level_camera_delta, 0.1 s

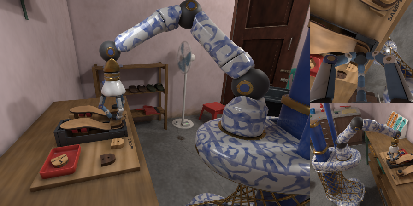R -165 277 602, -1 100 0, 99 1 12, 28, tips 0 -23 145, 18 10 145, -19 11 145. Base. Camera 375, 0 35 94, 100 1 0

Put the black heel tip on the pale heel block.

R500504500500500500485t500518492i479488488m524486486
